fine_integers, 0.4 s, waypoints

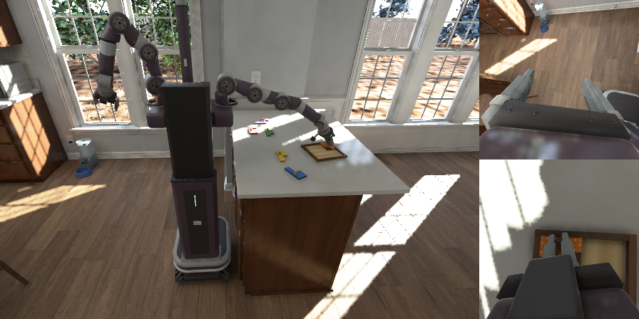R 111 -865 41, 26 -55 -79, -90 -43 0, 13. L 102 484 308, 57 37 -73, 8 -91 -40, 94. Base. Camera -1306 -164 769, 86 -6 -51, -7 -100 1
11064,-86517,4094,22686,-14317,7747,1348,10225,48354,30768,-25903,735,-8435,9400,0,0,0

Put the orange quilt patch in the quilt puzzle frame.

11083,-86537,4010,22649,-14348,7838,2847,10206,48340,30775,-25913,735,-8430,9400,21,-22,6
